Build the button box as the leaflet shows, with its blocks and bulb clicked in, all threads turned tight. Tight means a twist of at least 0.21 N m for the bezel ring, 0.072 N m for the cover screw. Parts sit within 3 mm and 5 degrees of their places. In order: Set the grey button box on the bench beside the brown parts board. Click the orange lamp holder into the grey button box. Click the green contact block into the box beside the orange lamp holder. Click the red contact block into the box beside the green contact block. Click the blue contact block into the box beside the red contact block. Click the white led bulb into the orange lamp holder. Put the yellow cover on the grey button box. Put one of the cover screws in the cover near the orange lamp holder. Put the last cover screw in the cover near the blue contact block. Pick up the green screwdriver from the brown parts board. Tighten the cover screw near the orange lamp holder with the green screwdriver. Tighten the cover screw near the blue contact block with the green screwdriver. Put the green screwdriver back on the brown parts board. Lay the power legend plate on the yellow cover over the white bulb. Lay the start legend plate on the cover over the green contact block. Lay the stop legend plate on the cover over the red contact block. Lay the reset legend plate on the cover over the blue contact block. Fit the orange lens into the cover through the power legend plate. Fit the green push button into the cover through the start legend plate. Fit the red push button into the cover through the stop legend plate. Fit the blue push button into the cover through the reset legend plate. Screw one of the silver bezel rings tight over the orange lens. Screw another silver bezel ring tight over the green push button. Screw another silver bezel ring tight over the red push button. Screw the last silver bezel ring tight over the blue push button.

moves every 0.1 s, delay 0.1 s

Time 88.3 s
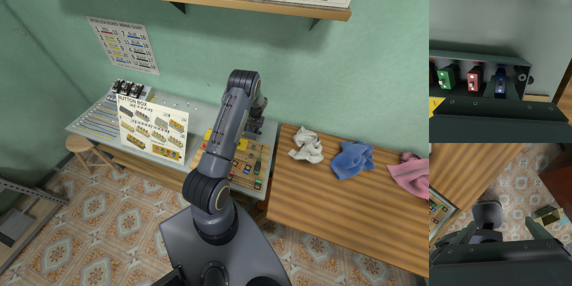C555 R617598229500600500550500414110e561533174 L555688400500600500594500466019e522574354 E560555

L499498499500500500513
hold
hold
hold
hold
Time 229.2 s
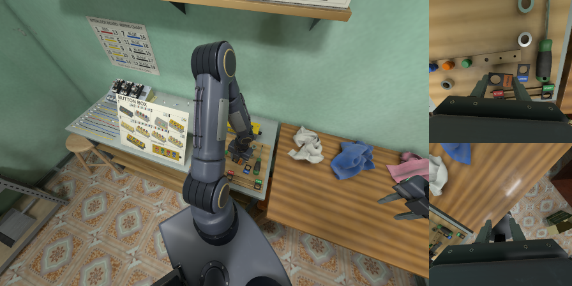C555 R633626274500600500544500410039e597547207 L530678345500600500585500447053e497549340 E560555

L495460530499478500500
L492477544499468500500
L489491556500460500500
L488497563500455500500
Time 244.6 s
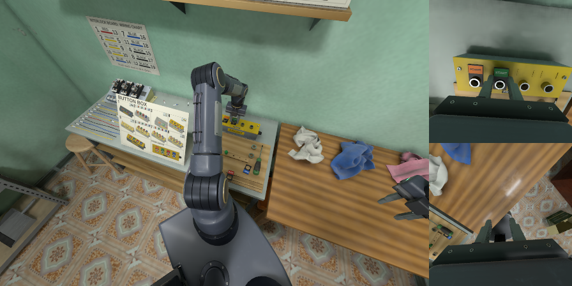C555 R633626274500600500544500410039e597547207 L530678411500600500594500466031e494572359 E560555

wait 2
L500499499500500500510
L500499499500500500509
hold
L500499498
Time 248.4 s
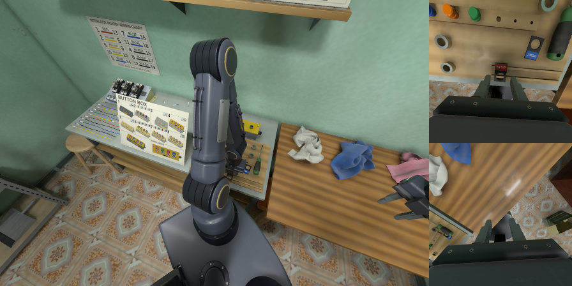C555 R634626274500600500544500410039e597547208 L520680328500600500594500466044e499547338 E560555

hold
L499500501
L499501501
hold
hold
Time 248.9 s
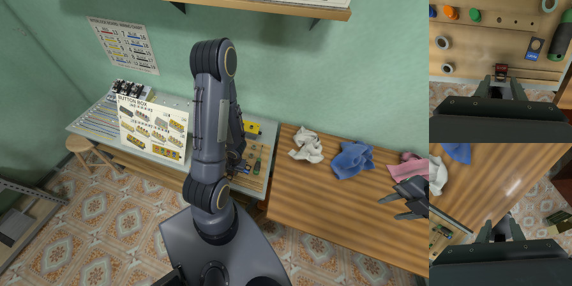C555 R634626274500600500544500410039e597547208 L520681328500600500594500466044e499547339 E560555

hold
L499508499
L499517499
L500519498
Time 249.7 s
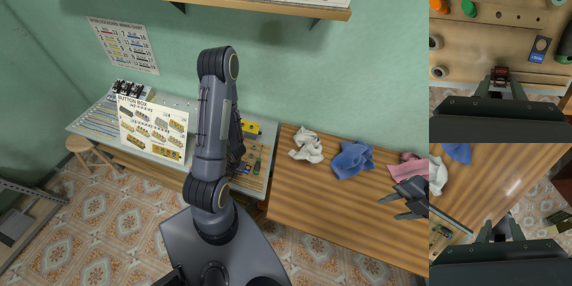C555 R633626274500600500544500410039e597547208 L520687328500600500594500466044e502555346 E560555

hold
hold
hold
L499499498
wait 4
L500498499
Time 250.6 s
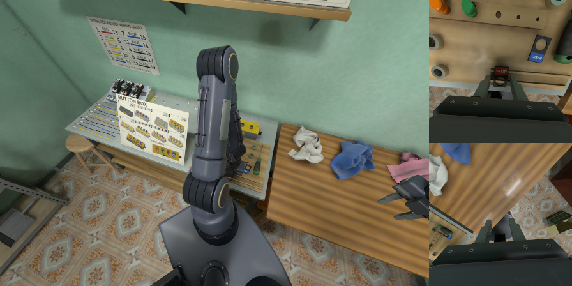C555 R634626274500600500544500410039e597547208 L520687328500600500594500466044e501554346 E560555

L499491499
L499483499
L499477499500500501500
L500477499
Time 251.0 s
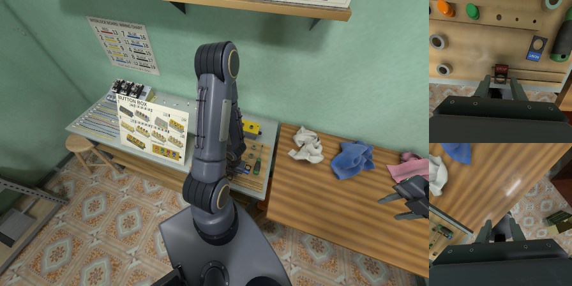C555 R634626274500600500544500410039e597547208 L519683328500600500594500466044e501550341 E560555

L500491499
L499506499
L499510500e514507507
Le509503503
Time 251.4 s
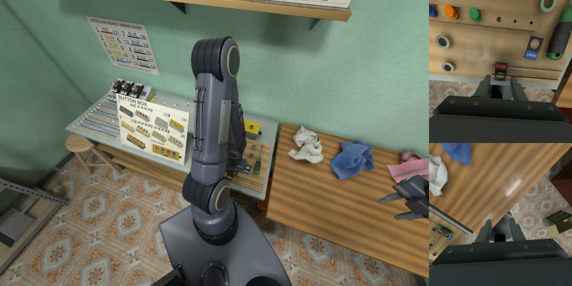C555 R634626274500600500544500410039e597547208 L520680328500600500594500466044e500546336 E560555

hold
L499499498
hold
hold
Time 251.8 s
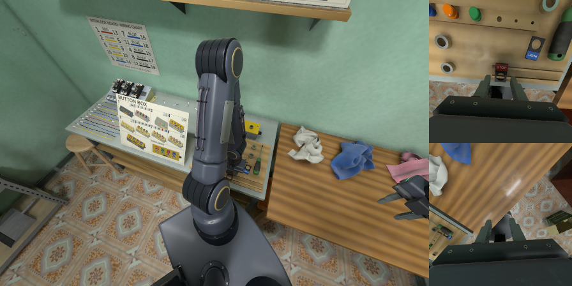C555 R634626274500600500544500410039e597547208 L519681328500600500594500466044e502546337 E560555

hold
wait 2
L500508499
L500517499500501500500
L500519499
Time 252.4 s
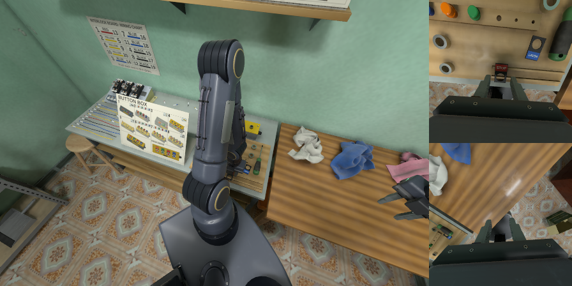C555 R634626274500600500544500410039e597547208 L520682328500600500594500466044e503547338 E560555

L500511499
hold
hold
hold
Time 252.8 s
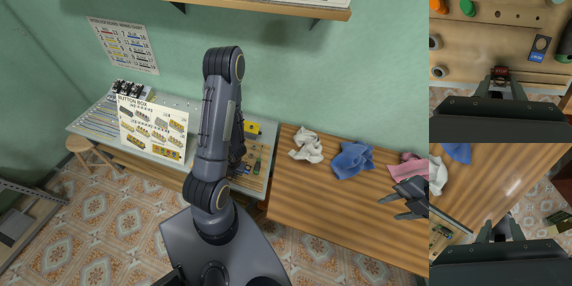C555 R633626274500600500544500410039e597547207 L520687328499600500594500465044e505554344 E560555

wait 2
L499498499
L499491499
L499483499
L499476499
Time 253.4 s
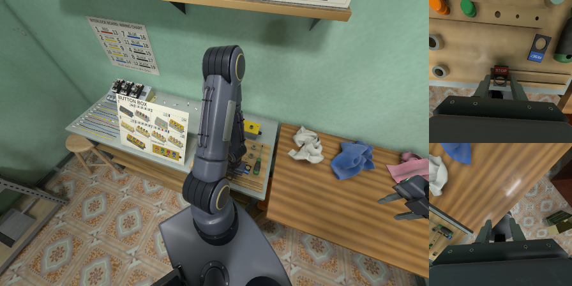C555 R634626274500600500544500410039e597547207 L520686328499600500594500465044e505552342 E560555

L499476499501499499500
L500490499e497490488
L499506499e515503501
L500510499e518507505
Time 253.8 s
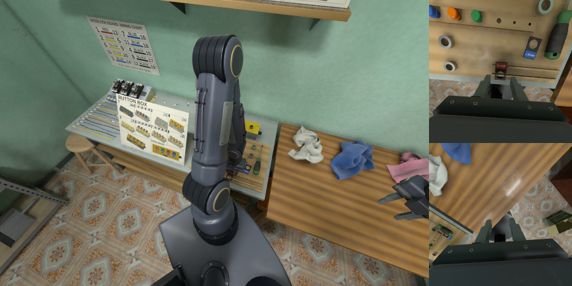C555 R634626274500600500544500410039e597547208 L520678328501600501594500466044e502543333 E560555

Le508504503
hold
hold
hold
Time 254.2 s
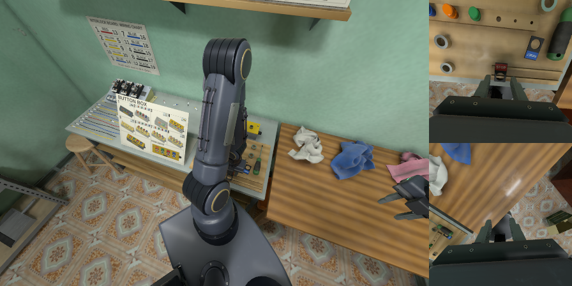C555 R633626274500600500544500410039e597547208 L520681328500600500594500466044e506545334 E560555

hold
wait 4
L499508500
L499517499500501500500
L499520499
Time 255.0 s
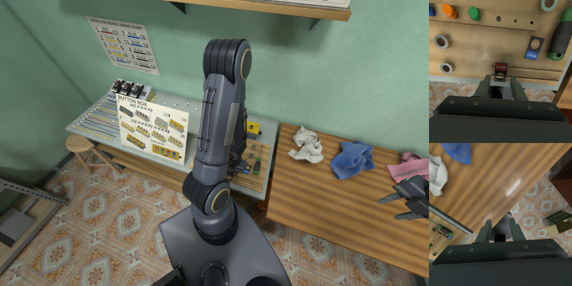C555 R634626274500600500544500410039e597547208 L520682328500600501594500466044e507546336 E560555

L500512499
hold
L500499499
hold
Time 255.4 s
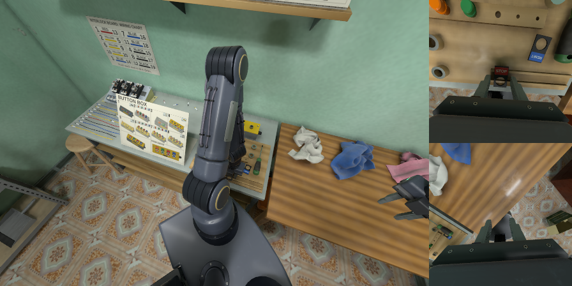C555 R634626274500600500544500410039e597547207 L519687328500600500594500465044e507553343 E560555

hold
hold
L499498499
L499491499
L499484499
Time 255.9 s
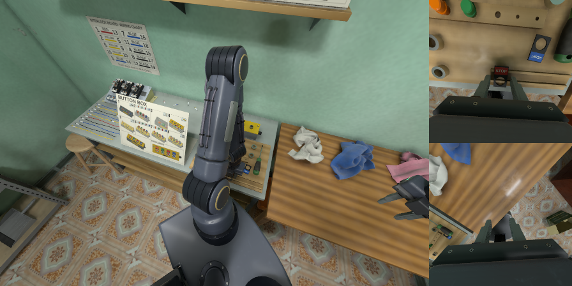C555 R633626274500600500544500410039e597547208 L520687328500600500594500465044e507552343 E560555

L499481499500500500500
L500482499e500480475
L501483500e484485484
L500493499499500500500e491495495
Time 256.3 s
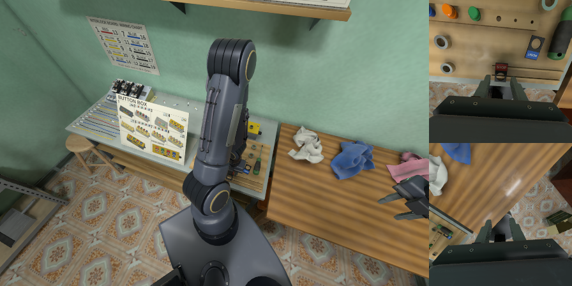C555 R633626274500600500544500410039e597547208 L519681328500600500594500465044e508544333 E560555

L499507498e519504500
L499510499e530507501
Le518504499
L499500499e504501500
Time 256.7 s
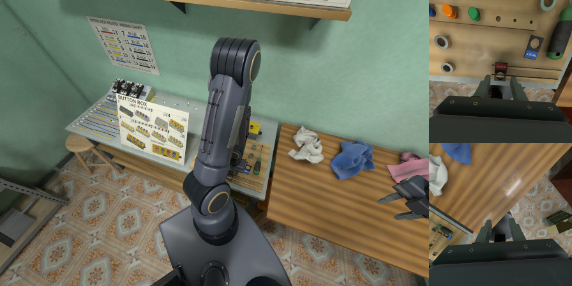C555 R634626274500600500544500410039e597547208 L520680328500600499594500465044e512544331 E560555

Le501501500
hold
hold
hold
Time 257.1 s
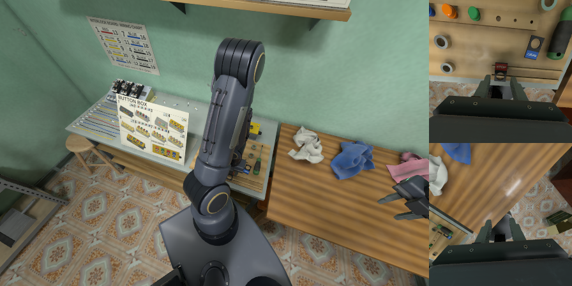C555 R634626274500600500544500410039e597547208 L520681328500600499594500465044e513544331 E560555

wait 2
L499506498e494508514
L499513499
L500516501
L500516500
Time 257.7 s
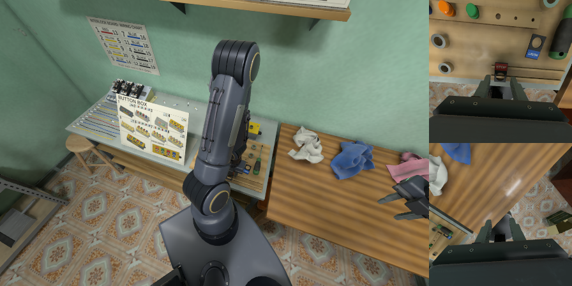C555 R633626274500600500544500410039e597547208 L519683328500600499594500465044e510547336 E560555

L500510499
hold
hold
hold
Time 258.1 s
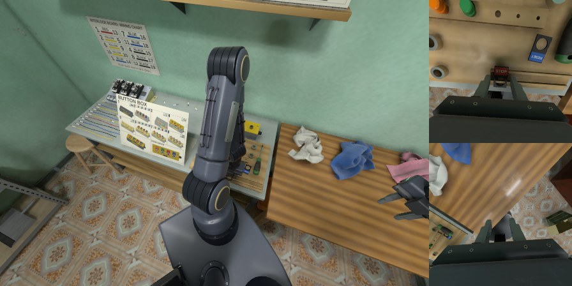C555 R633626274500600500544500410039e597547207 L520688328500600499594500466044e508553343 E560555

hold
L499498499
L499491499
L499483498
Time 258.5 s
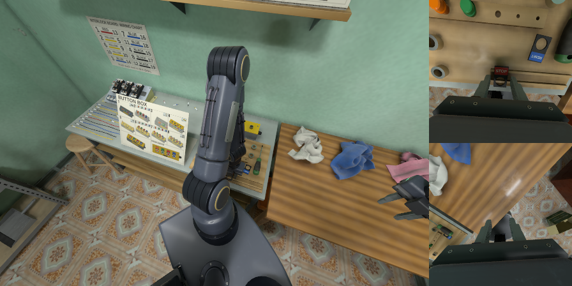C555 R634626274500600500544500410039e597547208 L519687328500600499594500465044e508553343 E560555

L499480498
L500482499501500500500
L501483500
hold
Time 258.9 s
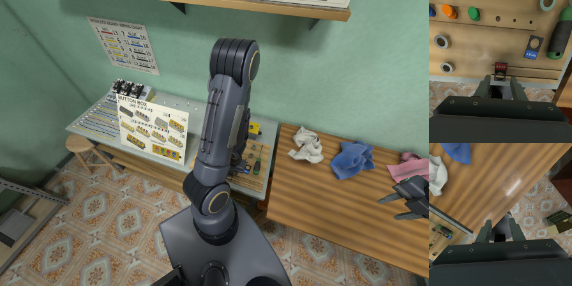C555 R633627274500600500544500410039e597547208 L520679328500600500594500465044e510544332 E560555

L498503499e505503503
L499511499e521508506
L500508498
hold
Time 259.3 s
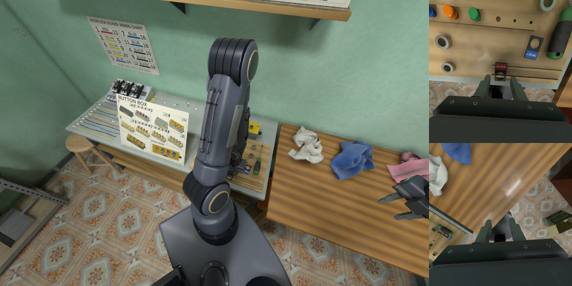C555 R634626274500600500544500410039e597547208 L520680328500600500594500465044e509544332 E560555

hold
hold
hold
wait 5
L499507500
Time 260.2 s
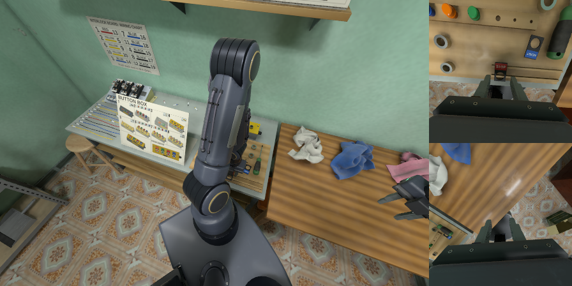C555 R634626274500600500544500410039e597547208 L520681328500600500594500465044e510544332 E560555

L498514500
L499518500
L500514500
hold
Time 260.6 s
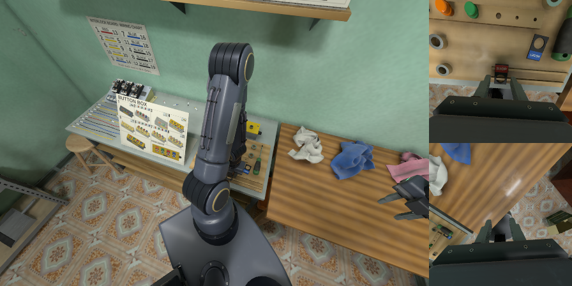C555 R633626274500600500544500410039e597547208 L519684328500600500594500465044e509550340 E560555

L500501499
hold
hold
hold
L499498499
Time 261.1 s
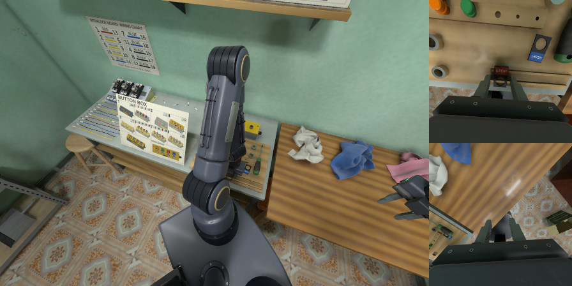C555 R633626274500600500544500410039e597547208 L520687328500600500594500465044e508552343 E560555

L499491499
L498484498
L499482498500500500500
L501483499e508481471
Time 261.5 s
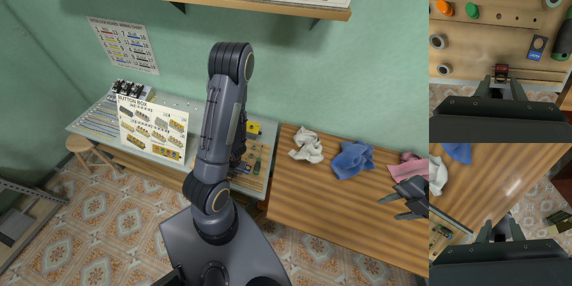C555 R633626274500600500544500410039e597547208 L519683328500600500594500465044e509548338 E560555

L502484500500499499500e487486484
Le481494497
L498503500500500500500e504503503
L499510499e523508504
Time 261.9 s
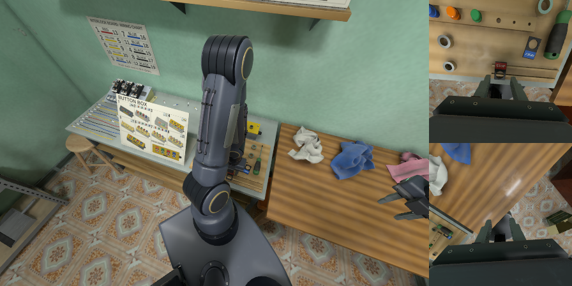C555 R634626274500600500544500410039e597547208 L520678328501600500594499466044e506542330 E560555

L500507498e519506502
hold
hold
hold
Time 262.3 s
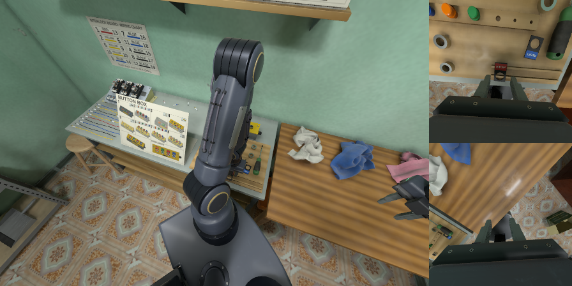C555 R633626274500600500544500410039e597547208 L520681328501600500594499466044e512544331 E560555

hold
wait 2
L498508499500500501500e494510516
L498515499e489520530
L500518501e489524533
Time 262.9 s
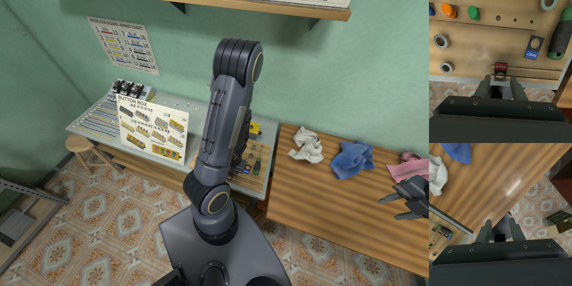C555 R633626274500600500544500410039e597547208 L519682328500600500594500466044e511545333 E560555

L501513500500500499500e494518522
L500506499e497509510
Le499502502
hold
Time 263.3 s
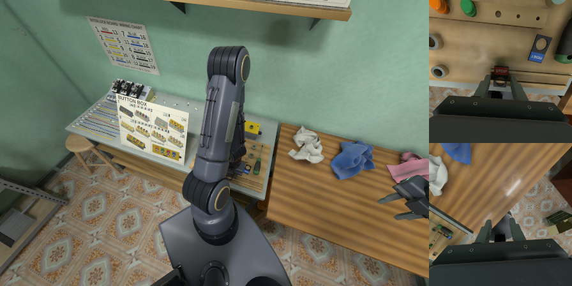C555 R633626274500600500544500410039e597547207 L519687328500600500594500466044e508553343 E560555

hold
hold
R499501499 Le502499496
R499504499 L499499499e504497491
R499507499e501509501 Le505497486
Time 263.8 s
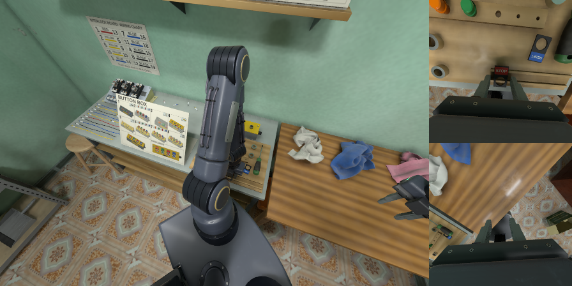C555 R633626274500600500544500410039e597547208 L519687328500600500594500466044e508552342 E560555

R500509499e501510501 Le507496483
R500510499e501511501 Le509497481
R500509499e501510501 Le510498481
R499507499e501508500 L500500499e508499485
